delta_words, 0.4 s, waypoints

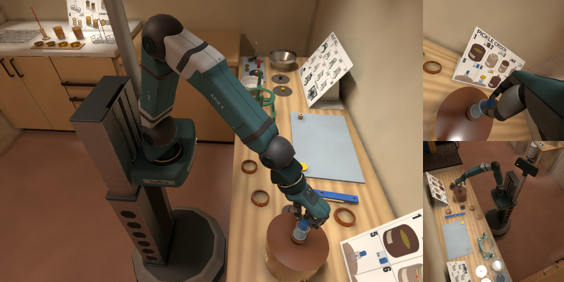R 225 618 320, 0 100 0, 80 0 -60, 8, tips 16 30 125, 15 62 125, 7 44 65. Base. Camera 872, -3 70 71, 100 4 0

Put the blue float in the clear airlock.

R down 13 tipaway 0 close 8t501505499i501494499m500500500 B500500500
